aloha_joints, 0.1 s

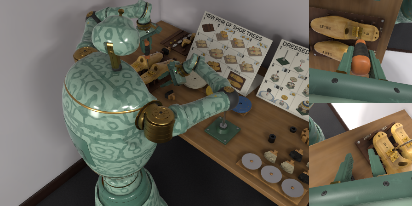R joints 89 12 -93 86 -70 70 -132, 376 116 961, -51 60 -62, 31 80 51, 33. L joints 99 57 -67 123 157 -140 -147, 396 250 1081, 0 0 -100, -100 -1 0, 29. Torso joints 297. Base. Camera -345 -805 1982, 41 57 -71, 77 -63 -6
[1.726, 0.997, -1.166, 2.142, 2.746, -2.451, -2.568, 0.26, 1.554, 0.207, -1.620, 1.509, -1.228, 1.228, -2.301, 0.30, 0.297, 0.000, 0.000, 0.000]

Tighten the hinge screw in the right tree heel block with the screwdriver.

[1.735, 0.999, -1.175, 2.140, 2.747, -2.445, -2.546, 0.17, 1.554, 0.206, -1.620, 1.509, -1.228, 1.229, -2.301, 0.30, 0.297, 0.000, 0.000, 0.000]
